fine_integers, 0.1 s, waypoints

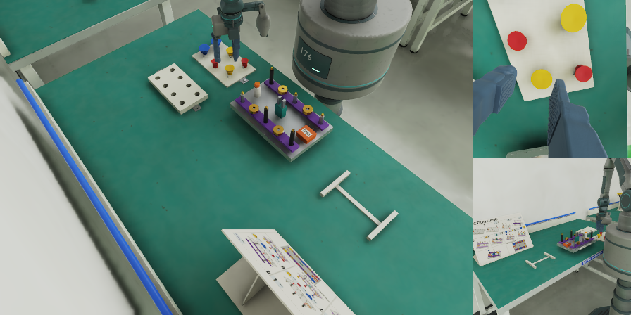R 350 -183 898, 0 0 -100, -88 48 0, 44. Base. Camera 872 548 1652, -31 -45 -84, -79 61 -3
35049,-18280,89781,-15990,27033,-54,4354,0,0,0

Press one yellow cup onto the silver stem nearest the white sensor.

35076,-18163,89858,-15985,27035,-55,4353,31,-105,2
